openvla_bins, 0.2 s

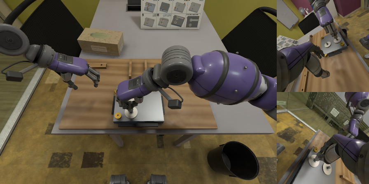R -31 46 436, -6 50 86, -100 -3 -5, 4, tips 14 37 124, 23 55 124, 6 56 125, -10 44 55. L -200 -27 460, 0 53 85, -97 22 -14, 59, tips 15 -10 125, 24 -84 125, 7 -84 125, -10 -40 66. Base. Head 0 58. Camera 1246, 0 -53 -85

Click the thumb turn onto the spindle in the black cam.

129 127 129 122 131 136 0 128 128 128 128 128 128 128 128 128 128 128 128 128 128 128 128 128 128 157 128 128 128 128 128 128 128 128 128 128 128 128 128 128 128 128 128
